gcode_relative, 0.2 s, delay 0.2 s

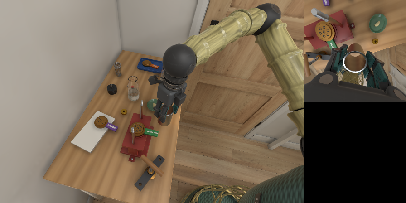R 587 -97 158, 0 1 -100, -30 -95 -1, 53. Camera 489 228 628, 28 -56 -78, -85 -52 7

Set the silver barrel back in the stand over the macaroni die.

G91 G1 X29.1 Y34.6 Z13.8 A-0.1 B0.2 C-5.7 S42.9
